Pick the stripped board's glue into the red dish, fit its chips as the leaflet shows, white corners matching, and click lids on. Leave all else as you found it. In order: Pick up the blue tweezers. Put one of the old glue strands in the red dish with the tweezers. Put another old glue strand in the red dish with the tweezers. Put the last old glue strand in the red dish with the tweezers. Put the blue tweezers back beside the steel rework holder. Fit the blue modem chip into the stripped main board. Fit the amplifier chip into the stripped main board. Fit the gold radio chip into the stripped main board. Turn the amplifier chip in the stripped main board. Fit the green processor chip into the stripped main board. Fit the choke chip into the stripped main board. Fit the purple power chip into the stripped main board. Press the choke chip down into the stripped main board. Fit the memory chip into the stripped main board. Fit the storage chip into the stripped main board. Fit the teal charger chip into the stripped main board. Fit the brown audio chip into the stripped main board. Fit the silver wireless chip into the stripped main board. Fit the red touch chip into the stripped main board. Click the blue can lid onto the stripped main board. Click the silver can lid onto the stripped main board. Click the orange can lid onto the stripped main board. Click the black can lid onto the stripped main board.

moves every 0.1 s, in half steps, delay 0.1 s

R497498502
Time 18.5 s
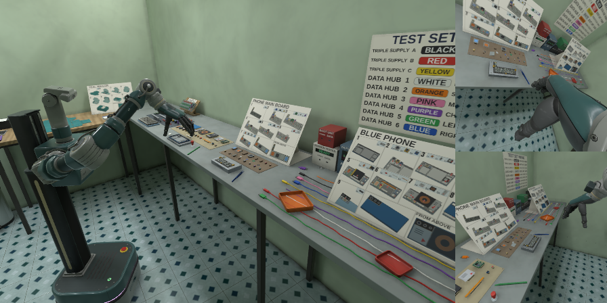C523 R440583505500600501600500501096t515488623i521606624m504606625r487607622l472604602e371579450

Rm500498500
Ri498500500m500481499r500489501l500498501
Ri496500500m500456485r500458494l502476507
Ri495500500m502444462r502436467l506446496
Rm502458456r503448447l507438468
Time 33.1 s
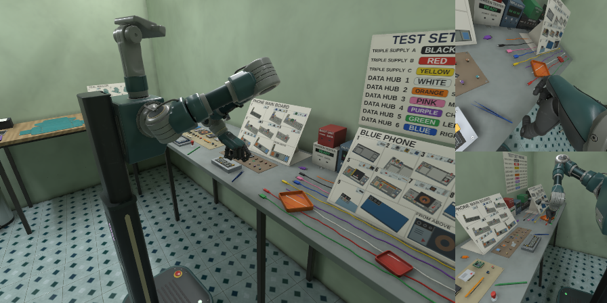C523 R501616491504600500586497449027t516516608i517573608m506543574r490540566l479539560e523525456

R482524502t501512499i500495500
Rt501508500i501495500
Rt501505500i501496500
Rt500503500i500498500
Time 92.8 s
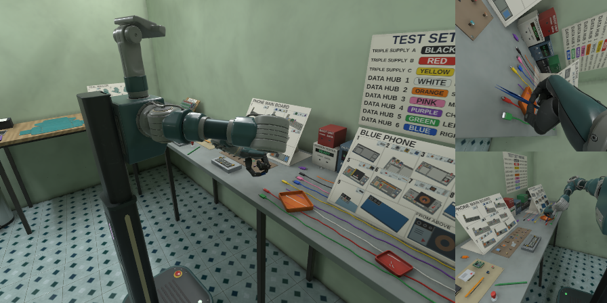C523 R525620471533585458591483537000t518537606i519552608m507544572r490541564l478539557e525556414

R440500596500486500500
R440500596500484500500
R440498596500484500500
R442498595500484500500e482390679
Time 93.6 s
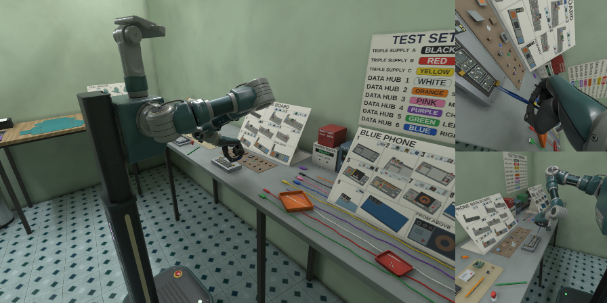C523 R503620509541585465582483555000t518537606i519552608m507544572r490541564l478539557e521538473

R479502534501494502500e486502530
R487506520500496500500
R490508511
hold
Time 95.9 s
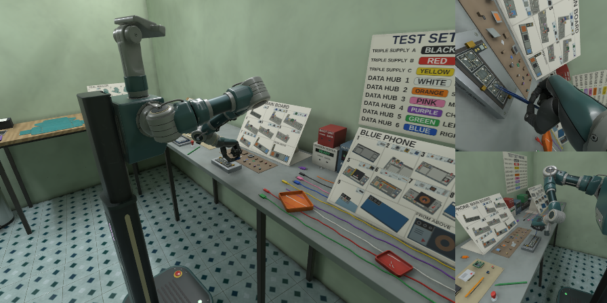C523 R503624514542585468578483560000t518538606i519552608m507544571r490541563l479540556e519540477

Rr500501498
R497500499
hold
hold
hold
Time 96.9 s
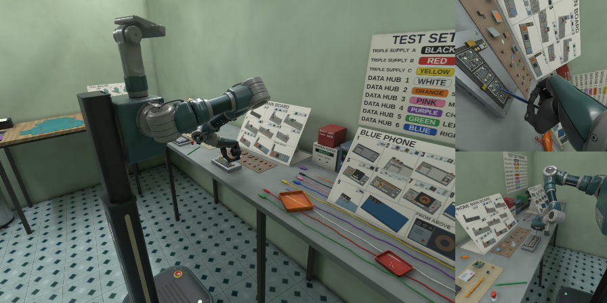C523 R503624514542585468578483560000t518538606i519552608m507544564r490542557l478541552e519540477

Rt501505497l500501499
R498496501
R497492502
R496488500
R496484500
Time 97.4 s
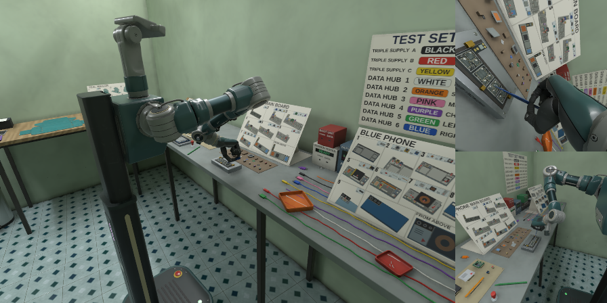C523 R503623514542585468578483560000t518538606i519552608m507545563r490543556l478542551e519539477

R497484499
R498486501
hold
hold
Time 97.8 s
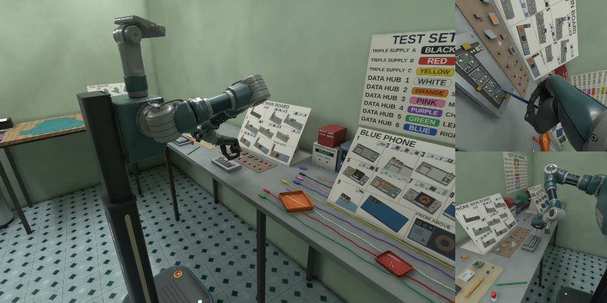C523 R503620514542585469578483560000t518538606i519552608m507545563r490543556l478542551e519537476

R497498499
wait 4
R497500499
hold
hold
R498502504500490500500t501504498i501496498
R498504508500482500500t501503499i501497499m500500501r500499501l501499501
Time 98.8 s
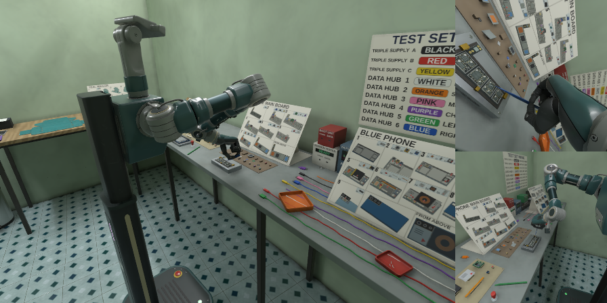C523 R503620514543585469578483560000t518538606i519552608m507545563r490543556l478542551e519537476

R500504512502478499500t501502499m500499502r500499502l501499502
R499504510503480501500i500498499m500499504r500499503
R499502506501486502500m500499504r500499503l501499503
Rt500502499m500500504r500499503
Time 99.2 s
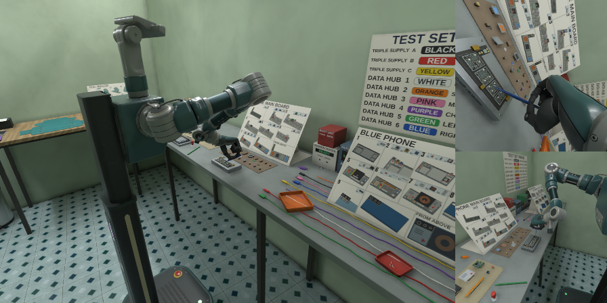C523 R503621516546585476568483571000t518538607i519552608m507544567r490542559l479541554e520535474

Rt500501499l500499502
Ri500498499m500500503r500499502l500499502
hold
Rr500500502
Ri500499499l500500501
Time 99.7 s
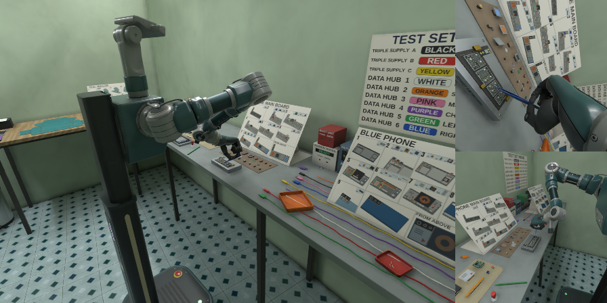C523 R503621516546585476568483571000t518537606i519552608m507543571r490541563l479539557e520535473

R498500501
R501502502i500498499
R504504502
R504504502499500498500
R503504501
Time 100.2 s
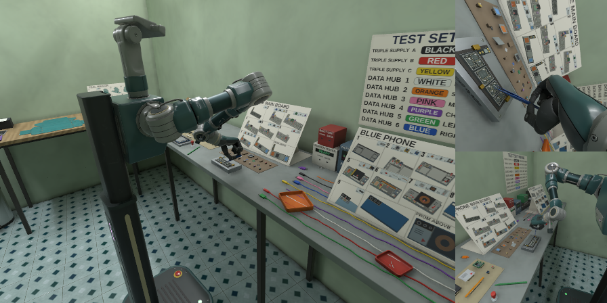C523 R504622517547585476568483571000t518537606i519552608m507544571r490541563l478539557e520535473

R503504501
R503506501
R503506501
R500504500
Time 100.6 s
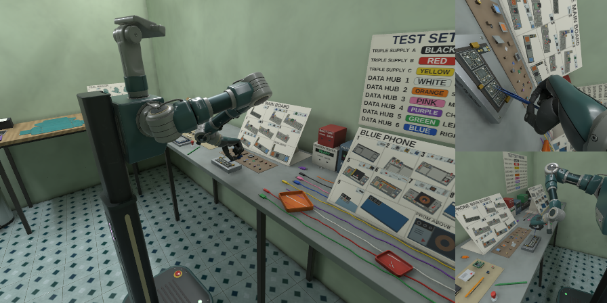C523 R506623517547585476568483571000t518537606i519552608m507544571r490541563l478539557e520536473

hold
hold
R497500499t500503499
Rt501504499i501497498m500500499r500500499l501501499
R497502499m500500498r500500498l501501498
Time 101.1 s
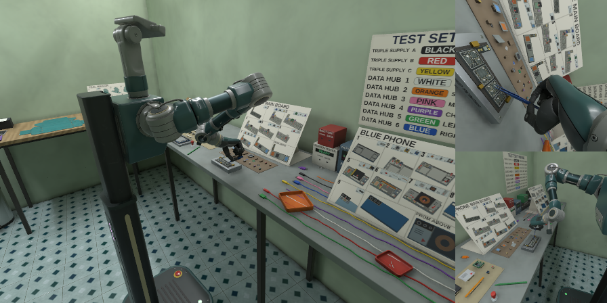C523 R506624517547585476568483571000t518537606i519552608m507544571r490541563l478539557e520536473

Rm500500497r500500497
R498502501l500500498
R500502500
hold
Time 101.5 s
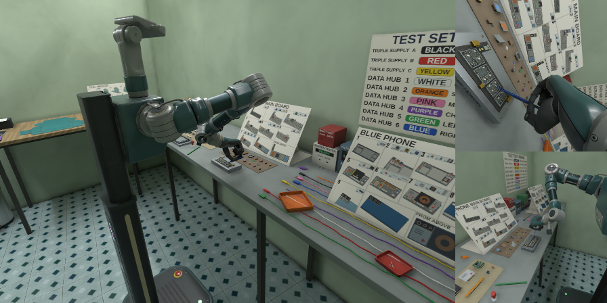C523 R506624517547585476568483571000t518538607i520552608m507544568r490541561l479540555e520536473

hold
hold
hold
hold
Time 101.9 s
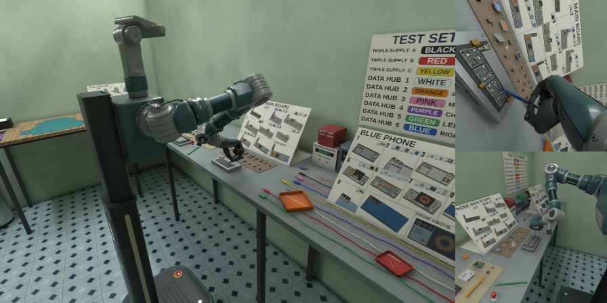C523 R506624516547585476568483571000t518538607i520552608m507544568r490541560l479540555e521536473

hold
Rt500505498i500495497m500501498r499501498l500501499
Rl500501498
Rt501505497i501495497m500500497r500501497
Rm500500497l500501498
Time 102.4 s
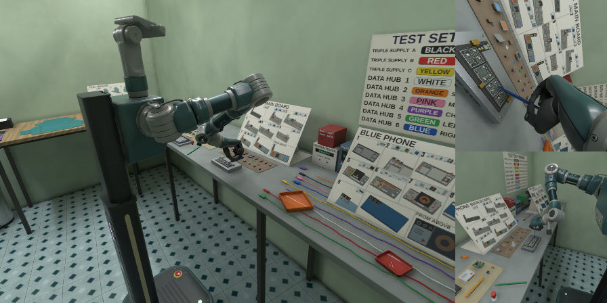C523 R506624516547585476568483571000t518538607i519552608m507544566r490542559l478541554e521536473

Rr500501498
Rm500501498
hold
hold
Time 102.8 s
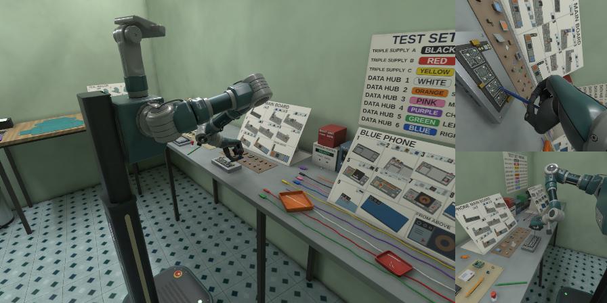C523 R506624516547585476568483571000t518538606i519552608m507545563r490543557l478542552e521536473

hold
R496498500
hold
R496496500
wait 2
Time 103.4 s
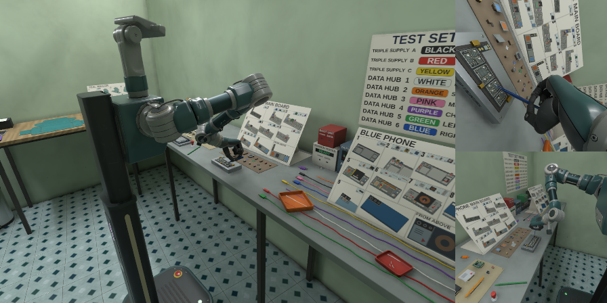C523 R506624516547585476568483571000t518538606i519552608m507545563r490543557l478542552e520536473

R497498502
hold
hold
R497496499
R497494499
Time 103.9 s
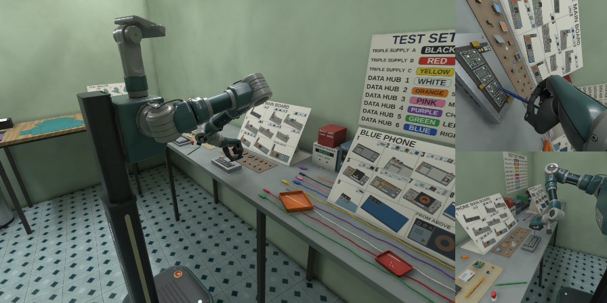C523 R506624517547585476568483571000t518538606i519552608m507545563r490543557l478542552e520536473

R497488499
R497486499
R497484499
R497486499
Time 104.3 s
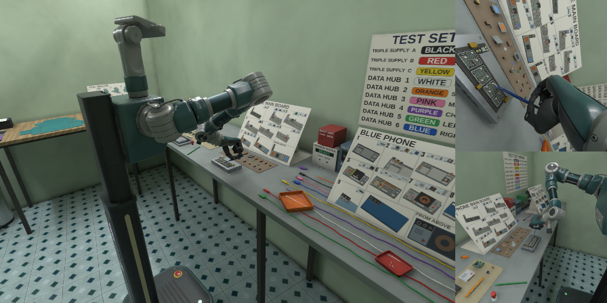C523 R506622516547585476568483571000t518538606i519552608m507545563r490543557l478542552e520534472

hold
hold
hold
R507496481500504500500
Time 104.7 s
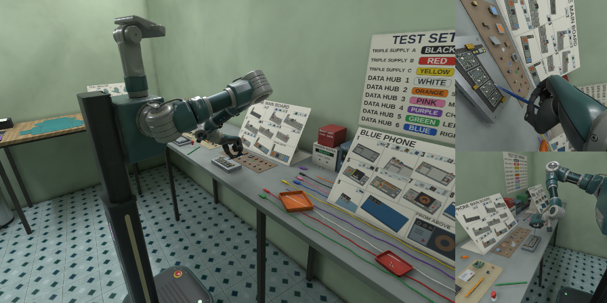C523 R506620516547585476568483571000t518538606i519552608m507545563r490543557l478542552e520533472

R520492460500508500500
R535488431499512498500
R545486413499516498500
R548488404500518500500
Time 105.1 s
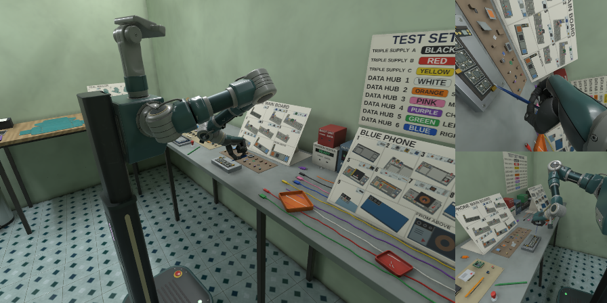C523 R512618504545585472573483566000t518538606i519552608m507545563r490543557l478542552e524531460

R549490405500518500500
R549494405499518498500e513508377
R548496407499520498500e511536352
R549500405497520499500e499564333
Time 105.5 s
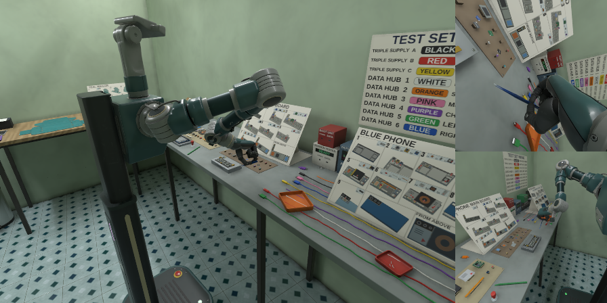C523 R522617487542585467580483558000t518538606i519552608m507545563r490543557l478542552e526530442

R549500405498518501500e479572322
R551500404499518498500e458572328
R549498405501518497500e439570338
R550500407499518498500e426568351
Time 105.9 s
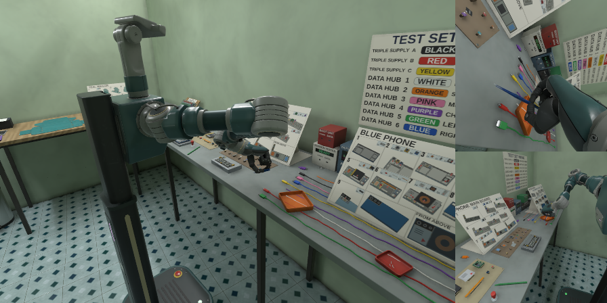C523 R534617464536584461588483545000t518538606i519552608m507545563r490543557l478542552e519547400

R550498407499518498500e417554370
R552498406499520498500e414540393
R552498406499520498500e417528413
R552498406499518498500e424520427
